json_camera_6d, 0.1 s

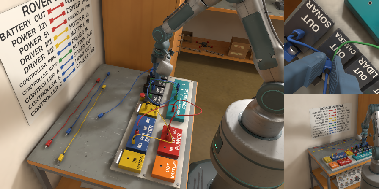R 84 -95 1141, -5 77 64, 26 63 -73, 11. Base. Camera 726, 5 -76 -65
{"arm": {"position": [0.084, -0.095, 1.141], "rotation": [0.964, -0.129, 0.231, 0.259, 0.630, -0.732], "gripper": 0.011}, "base": [0.000, 0.000, 0.000]}

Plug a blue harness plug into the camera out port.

{"arm": {"position": [0.084, -0.111, 1.127], "rotation": [0.965, -0.130, 0.230, 0.259, 0.629, -0.733], "gripper": 0.000}, "base": [0.000, 0.000, 0.000]}
